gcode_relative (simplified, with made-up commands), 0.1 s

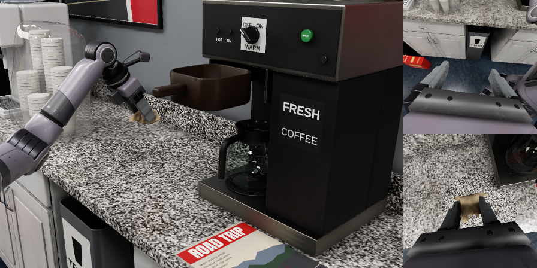R 585 -451 1139, 39 -40 -83, -72 -70 0, 44. L 311 314 1214, 54 -52 -67, -75 -66 -9, 94. Camera -523 -677 1471, 94 6 -33, 6 -100 1

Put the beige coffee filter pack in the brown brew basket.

T1 G91 G1 X-5.8 Y-5.9 Z22.7 A0.0 B0.0 C0.0 S42.3
